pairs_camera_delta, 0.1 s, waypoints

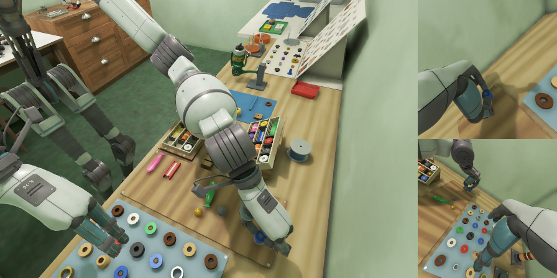R -233 170 414, 3 68 73, 89 31 -33, 119, tips 21 -14 152, 30 130 154, 6 130 155. L 129 239 509, 6 71 70, -73 -44 51, 9, tips 25 -36 133, 26 -77 135, 9 -54 86. Base. Camera 582, -3 -69 -73

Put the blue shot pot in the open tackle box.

R: position x=+0 y=+0 z=+1 rotation rx=-0.2 ry=-0.1 rz=+0.0 thumb thumb_x=+0 thumb_y=+0 thumb_z=+0 index index_x=+0 index_y=+0 index_z=+0 middle middle_x=+0 middle_y=+0 middle_z=+0 | L: position x=-92 y=-91 z=+78 rotation rx=+0.0 ry=-3.9 rz=-3.7 grip=-9 thumb thumb_x=+0 thumb_y=-4 thumb_z=-2 index index_x=+1 index_y=+6 index_z=-2 middle middle_x=+0 middle_y=+0 middle_z=-6 | base forward=+0 left=+0 turn_left=+0.0
